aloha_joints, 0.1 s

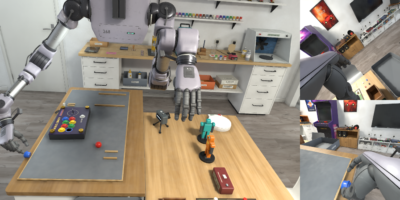R joints -2 38 59 100 -50 -44, 370 -445 940, -2 56 -83, 100 3 0, 27, tips 15 17 124, 23 75 125, 5 43 75, -11 40 66, -27 38 60. L joints 40 -3 105 -3 -108 -1, 590 256 1363, 0 0 -100, -100 0 0, 96, tips 15 12 123, 26 -105 124, 5 -106 125, -16 -106 122, -40 -102 103. Torso joints 747. Base. Camera 1205 138 1723, -87 3 -48, 0 100 7
[0.691, -0.052, 1.834, -0.055, -1.878, -0.015, 1.00, 0.015, 0.012, 0.123, 0.026, -0.105, 0.124, 0.005, -0.106, 0.125, -0.016, -0.106, 0.122, -0.040, -0.102, 0.103, -0.042, 0.659, 1.034, 1.740, -0.876, -0.764, 0.28, 0.015, 0.017, 0.124, 0.023, 0.075, 0.125, 0.005, 0.043, 0.075, -0.011, 0.040, 0.066, -0.027, 0.038, 0.060, 0.747, 0.000, 0.000, 0.000]

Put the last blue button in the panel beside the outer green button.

[0.691, -0.051, 1.834, -0.053, -1.879, -0.014, 1.00, 0.015, 0.012, 0.123, 0.026, -0.105, 0.124, 0.005, -0.106, 0.125, -0.016, -0.106, 0.122, -0.040, -0.102, 0.103, -0.025, 0.654, 0.994, 1.753, -0.885, -0.785, 0.28, 0.015, 0.017, 0.124, 0.023, 0.075, 0.126, 0.005, 0.043, 0.075, -0.011, 0.040, 0.067, -0.027, 0.037, 0.059, 0.747, 0.000, 0.000, 0.000]
